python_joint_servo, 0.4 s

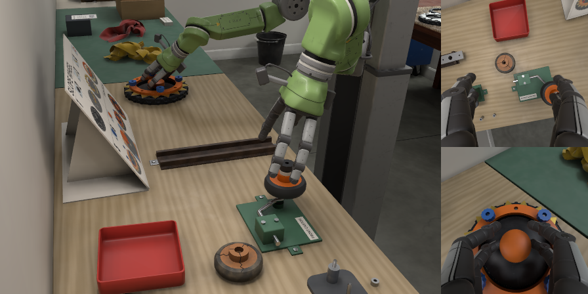R joints 2 -29 38 74 129 61 -52, 481 -319 870, 51 -47 -73, -68 -74 0, 44, tips 18 -30 146, 18 30 146, -18 34 146, -18 -31 146. L joints 54 12 11 101 138 147 149, 395 529 1030, 33 -1 -95, -26 -96 -8, 126, tips 18 74 147, 18 -74 147, -18 -74 147, -18 74 147. Torso joints 848. Base. Camera 706 1192 1438, -26 -84 -48, -96 29 1
right.servo_j([0.030, -0.510, 0.661, 1.289, 2.253, 1.072, -0.903])
right.gripper.move(0.044)
right.move_thumb(0.018, -0.030, 0.146)
right.move_index(0.018, 0.030, 0.146)
right.move_middle(-0.018, 0.034, 0.146)
right.move_ring(-0.018, -0.031, 0.146)
left.servo_j([0.949, 0.203, 0.197, 1.763, 2.402, 2.559, 2.598])
left.gripper.move(0.126)
left.move_thumb(0.018, 0.074, 0.147)
left.move_index(0.018, -0.074, 0.147)
left.move_middle(-0.018, -0.074, 0.147)
left.move_ring(-0.018, 0.074, 0.147)
torso.move(0.848)
base.move(0.000, 0.000, 0.000)

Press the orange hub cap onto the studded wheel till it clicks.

right.servo_j([0.031, -0.526, 0.667, 1.304, 2.257, 1.075, -0.908])
right.gripper.move(0.043)
right.move_thumb(0.018, -0.030, 0.147)
right.move_middle(-0.018, -0.005, 0.134)
right.move_ring(-0.018, 0.003, 0.136)
left.servo_j([0.947, 0.204, 0.199, 1.762, 2.397, 2.565, 2.595])
torso.move(0.847)
